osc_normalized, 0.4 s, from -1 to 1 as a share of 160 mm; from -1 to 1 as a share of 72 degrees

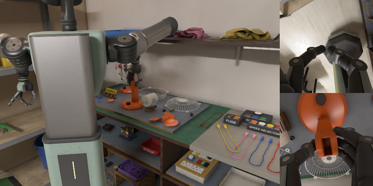R 519 -298 955, 4 4 -100, 74 67 6, 27, tips 0 -22 144, 23 21 146, 0 23 146, -23 20 146. L 409 396 889, -1 0 -100, 25 -97 0, 3, tips 0 11 145, 23 -103 129, 0 -9 146, -23 -103 129. Base. Camera -942 -222 1369, 95 -7 -31, -8 -100 -2

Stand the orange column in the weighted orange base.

[0.007, 0.003, -0.066, 0.000, 0.000, 0.000, 0.80, 0.000, 0.023, -0.038, 0.000, -0.001, -0.002, 0.000, 0.013, 0.006, 0.000, -0.007, -0.002, -0.002, 0.004, 0.000, 0.000, 0.000, 0.000, 0.96, 0.000, 0.000, 0.000, 0.000, 0.000, 0.000, 0.000, 0.000, 0.000, 0.000, 0.000, 0.000, 0.000, 0.000, 0.000]
